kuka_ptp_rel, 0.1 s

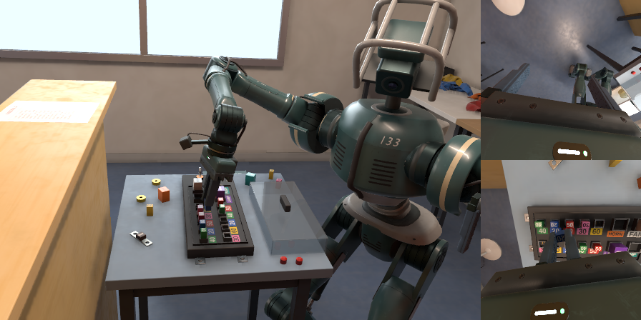R joints 123 43 -115 109 -80 79 80, 467 -197 112, 20 -6 -98, -34 -94 -1, 16. L joints -11 126 26 91 126 -99 16, 391 408 261, 0 0 -100, 0 -100 0, 110. Torso joints 254. Base. Camera 1020 497 620, -62 -66 -41, -75 66 6

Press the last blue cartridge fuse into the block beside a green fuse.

R: PTP_REL {A1 -0.09, A2 0.14, A3 -0.45, A4 2.39, A5 -0.77, A6 -0.37, A7 6.00}
R: GRIP(0.0)
L: PTP_REL {A1 -0.08, A2 0.05, A3 0.02, A4 -0.05, A5 0.02, A6 0.02, A7 -0.01}
